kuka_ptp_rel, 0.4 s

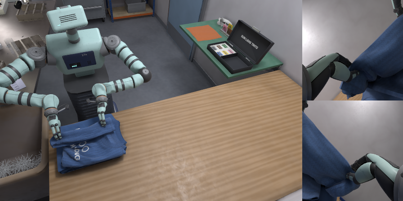R joints 84 69 -82 124 23 -83 126, 606 -175 152, 67 2 -74, 74 3 67, 3, tips 15 33 103, 18 49 106, 4 48 106. L joints 76 43 -66 116 26 -98 115, 601 45 151, 67 -5 -74, -74 6 -67, 2, tips 18 -37 103, 15 -54 105, 5 -49 105. Torso joints 175. Base. Camera 1201 66 985, -61 25 -75, 35 94 3

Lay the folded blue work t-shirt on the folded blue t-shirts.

R: PTP_REL {A1 -5.51, A2 -0.93, A3 -1.37, A4 2.93, A5 -7.26, A6 -5.48, A7 5.08}
R: GRIP(0.0)
L: PTP_REL {A1 -4.42, A2 -1.38, A3 -2.77, A4 2.43, A5 -6.74, A6 -3.70, A7 3.94}
L: GRIP(0.0)
